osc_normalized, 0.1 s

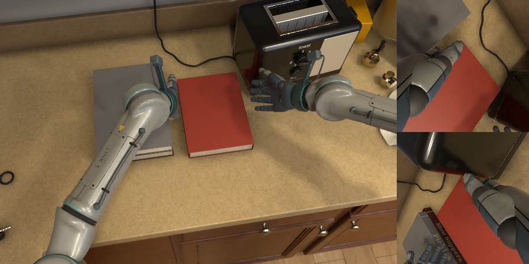R 624 94 155, 19 98 -11, 58 -20 -79, 26, tips 55 104 74, 27 140 92, 4 149 97, -17 141 93, -40 120 81. L 629 195 147, 36 -87 -34, -46 -48 74, 26, tips 56 -104 75, 26 -140 92, 4 -150 97, -18 -141 93, -40 -120 81. Camera 103 234 888, 48 -3 -87, -7 -100 0

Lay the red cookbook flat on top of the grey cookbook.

[0.001, 0.002, -0.068, 0.000, 0.000, 0.000, 0.45, 0.000, 0.000, 0.000, 0.000, 0.000, 0.000, 0.000, 0.000, 0.000, 0.000, 0.000, 0.000, 0.000, 0.000, 0.000, -0.001, 0.002, -0.070, 0.000, 0.000, 0.000, 0.44, 0.000, 0.000, 0.000, 0.000, 0.000, 0.000, 0.000, 0.000, 0.000, 0.000, 0.000, 0.000, 0.000, 0.000, 0.000]
